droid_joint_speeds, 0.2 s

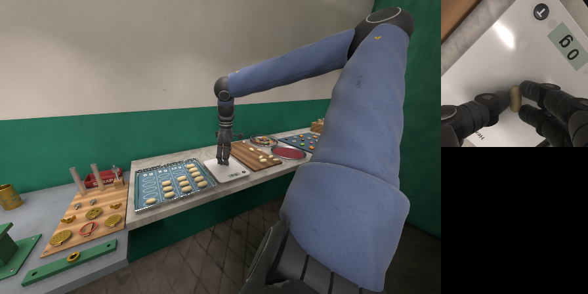R joints 13 131 -17 121 -67 32 12, 457 -653 52, 1 -1 -100, -25 97 -1, 8, tips 0 -16 177, 15 14 178, -15 16 178. Torso joints 372. Base. Head -56 22. Camera 103 -84 405, 52 -77 -38, -83 -56 0

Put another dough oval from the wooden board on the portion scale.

[0.00, -0.03, -0.02, 0.03, 0.01, -0.05, 0.03, 1.00, 0.000, 0.000, 0.000, 0.000, 0.000, 0.000, 0.000, 0.000, 0.000, 0.000, 0.000, 0.000, 0.00, 0.00, 0.00]
